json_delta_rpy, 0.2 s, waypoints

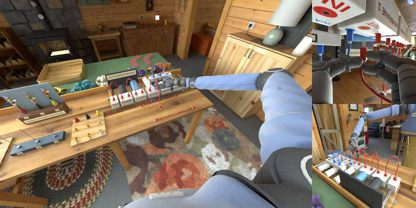R 959 -251 141, 55 79 -27, -82 57 -1, 2, tips 0 -14 160, 15 13 162, -15 8 159. Base. Head -16 46. Camera 122 -17 762, 67 -19 -72, -28 -96 0

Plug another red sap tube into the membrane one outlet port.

{"arm": {"position": {"x": 0.9, "y": -0.5, "z": 1.1}, "rotation": {"roll": -0.3, "pitch": 0.3, "yaw": 0.0}, "grip": 0.00, "thumb": {"thumb_x": 0.0, "thumb_y": 20.0, "thumb_z": -14.1}, "index": {"index_x": 0.0, "index_y": -19.9, "index_z": -11.0}, "middle": {"middle_x": 0.0, "middle_y": -11.7, "middle_z": -6.9}}}
